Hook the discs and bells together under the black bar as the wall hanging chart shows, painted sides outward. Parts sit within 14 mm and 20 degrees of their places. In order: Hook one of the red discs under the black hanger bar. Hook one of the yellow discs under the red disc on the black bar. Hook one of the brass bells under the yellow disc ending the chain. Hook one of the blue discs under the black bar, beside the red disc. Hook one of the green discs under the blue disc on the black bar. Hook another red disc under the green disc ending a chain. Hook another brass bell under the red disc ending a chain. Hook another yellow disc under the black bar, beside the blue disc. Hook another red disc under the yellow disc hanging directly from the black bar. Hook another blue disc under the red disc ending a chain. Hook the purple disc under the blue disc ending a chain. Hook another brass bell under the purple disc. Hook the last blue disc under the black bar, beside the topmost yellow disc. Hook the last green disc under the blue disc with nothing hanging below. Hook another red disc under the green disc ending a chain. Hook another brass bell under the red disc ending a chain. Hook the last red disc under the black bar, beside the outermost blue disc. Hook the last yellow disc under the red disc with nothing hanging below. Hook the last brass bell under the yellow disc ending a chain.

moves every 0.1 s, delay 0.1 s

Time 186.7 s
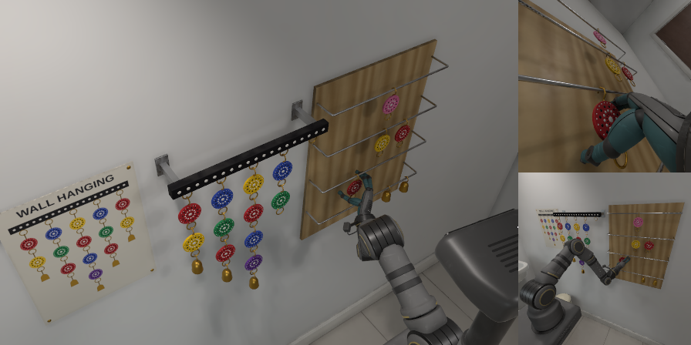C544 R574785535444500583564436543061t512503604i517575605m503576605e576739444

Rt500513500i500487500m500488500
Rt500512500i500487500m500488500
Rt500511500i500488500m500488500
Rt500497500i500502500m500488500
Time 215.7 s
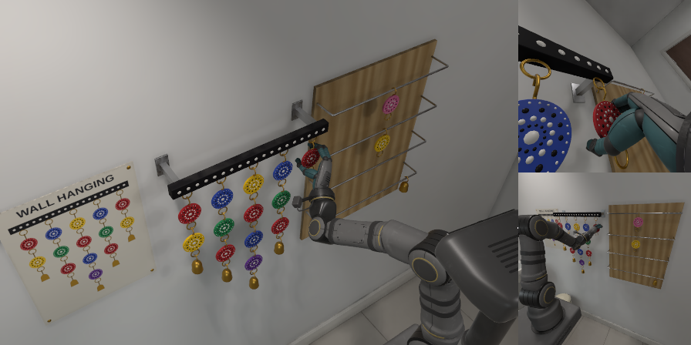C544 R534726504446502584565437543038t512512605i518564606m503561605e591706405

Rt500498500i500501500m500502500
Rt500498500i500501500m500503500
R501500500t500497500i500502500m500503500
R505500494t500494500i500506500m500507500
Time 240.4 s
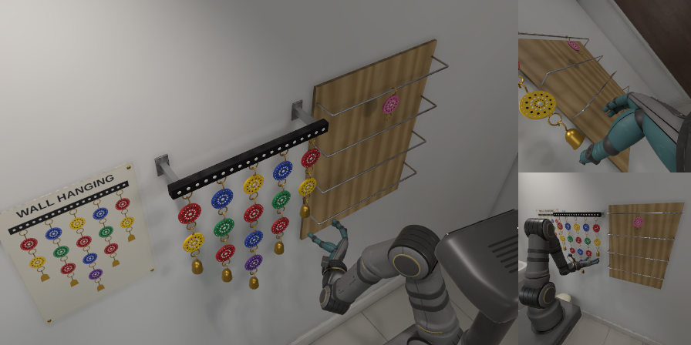C544 R548777482446500584584500554071t512498605i518581605m503581606e583710412

done
